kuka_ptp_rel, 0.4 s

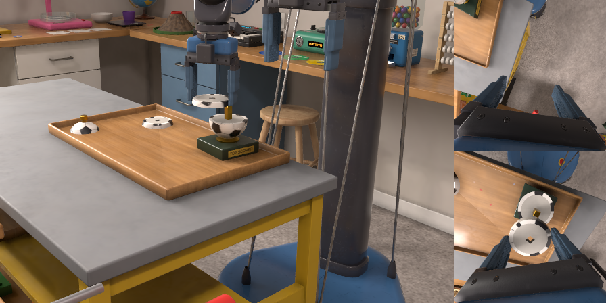R joints -23 3 96 0 -99 7, 427 -70 139, 1 0 -100, -28 96 0, 82. L joints 1 26 89 0 -115 -1, 576 223 276, 0 0 -100, 0 100 0, 94. Torso joints 805. Base. Camera 1324 651 426, -75 -57 -34, -61 79 1

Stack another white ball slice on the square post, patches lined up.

R: PTP_REL {A1 -3.84, A2 -5.07, A3 4.57, A4 -0.16, A5 0.48, A6 -15.32}
R: GRIP(77.7)
L: PTP_REL {A1 0.00, A2 0.05, A3 -0.13, A4 0.00, A5 0.06, A6 0.00}
